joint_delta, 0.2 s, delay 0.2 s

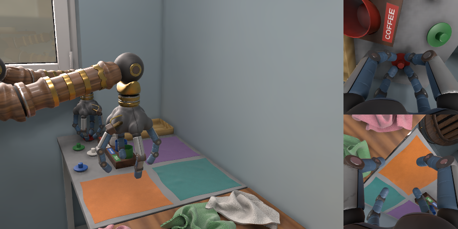R joints -17 11 0 91 0 -102 -81, 602 -79 939, 0 0 -100, -14 99 0, 110, tips 0 -65 179, 65 0 178, 0 65 178, -64 0 179. L joints 17 9 18 76 -3 -85 33, 520 521 809, 0 0 -100, -37 -93 0, 33, tips 0 27 179, 28 0 179, 0 -26 178, -26 1 178. Torso joints 629. Base. Camera 447 -871 1341, 32 90 -30, 95 -33 3

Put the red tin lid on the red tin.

R500500500500500500500501t500500500i500500500m500500500r500500500 L500500500496500503499475t500491496i487500495m500510496r511500496
